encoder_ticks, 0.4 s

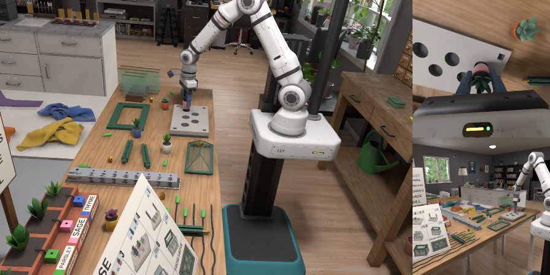R joints 118 31 112 0 37 -50, -174 -437 75, 0 -1 -100, -93 -37 0, 38. Torso joints 534. Base. Camera 1294 -432 733, -86 6 -50, 3 100 8
3393,2398,3317,2049,2472,1479,38,534,0,0,2048

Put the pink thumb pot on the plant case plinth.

3393,2402,3319,2049,2466,1478,28,534,0,0,2048
